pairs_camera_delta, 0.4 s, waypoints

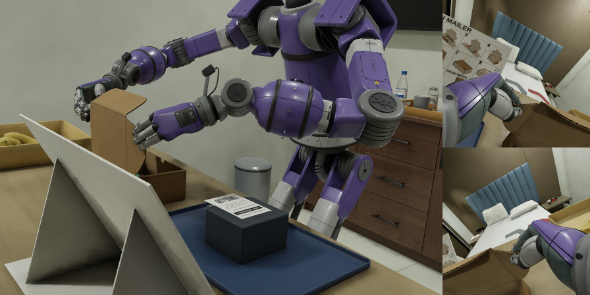R -349 -97 1235, 19 71 -68, -97 2 -25, 0, tips 15 38 124, 20 51 124, 4 52 126, -13 53 121. L -174 -29 996, -75 35 56, 53 -19 83, 0, tips 15 -39 123, 21 -52 125, 4 -53 125, -12 -55 122. Base. Camera 417, 4 -97 -25

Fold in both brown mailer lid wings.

R: position x=+19 y=+2 z=+0 rotation rx=-0.9 ry=+16.2 rz=+4.1 thumb thumb_x=+1 thumb_y=+15 thumb_z=-6 index index_x=+0 index_y=-7 index_z=-2 middle middle_x=+0 middle_y=-6 middle_z=-3 ring ring_x=+1 ring_y=-3 ring_z=-1 | L: position x=+7 y=-4 z=+19 rotation rx=+0.8 ry=-16.0 rz=-4.0 thumb thumb_x=+2 thumb_y=-14 thumb_z=-5 index index_x=-1 index_y=+8 index_z=-3 middle middle_x=+1 middle_y=+3 middle_z=-2 ring ring_x=+0 ring_y=+5 ring_z=-2 | base forward=+0 left=+0 turn_left=+0.0
